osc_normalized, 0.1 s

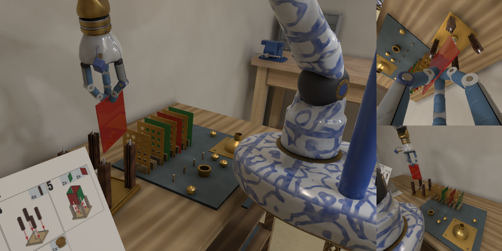R 457 293 299, 4 -22 -97, 97 23 -1, 0, tips 0 -8 146, 4 5 145, -6 4 145. Base. Camera -58 820 542, 46 -80 -39, -85 -52 6

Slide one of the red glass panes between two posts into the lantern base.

[-0.001, -0.001, -0.026, 0.000, 0.000, 0.006, 0.67, 0.000, 0.000, 0.000, 0.000, 0.000, 0.000, 0.000, 0.000, 0.000, 0.000, 0.000, 0.000]
